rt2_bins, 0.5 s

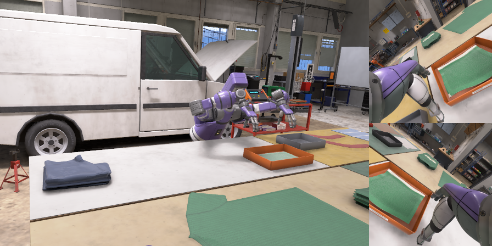R 552 -164 197, 4 0 -100, 100 -5 4, 96, tips 15 -12 123, 21 106 124, 4 106 125, -12 107 122. L 561 151 198, 4 0 -100, -100 5 -4, 96, tips 15 12 123, 21 -106 124, 4 -106 126, -13 -107 122. Base. Camera 1874 -1512 615, -82 53 -22, 53 85 5

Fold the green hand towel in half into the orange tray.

0 93 125 128 128 132 130 0 128 128 128 128 128 128 128 128 128 128 128 128 92 139 128 128 133 130 0 128 128 128 128 128 128 128 128 128 128 128 128 128 128 128
